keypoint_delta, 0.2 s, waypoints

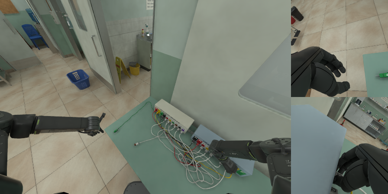R 533 770 123, 25 97 0, 62 -16 -76, 6, tips 11 30 103, 20 48 105, 6 50 105, -8 36 47, -19 35 43. L -308 640 300, 29 95 8, 93 -26 -25, 17, tips 13 -24 105, 20 -54 105, 5 -54 105, -8 -33 56, -18 -33 50. Base. Camera 813, 0 71 70, 100 0 0

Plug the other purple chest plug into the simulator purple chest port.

R504500507505499495496502503t509542469i495477487m498476486r500501499l500500500 L500500500496501502504499499t500501500m500500500r500500500l500500500 B500500500
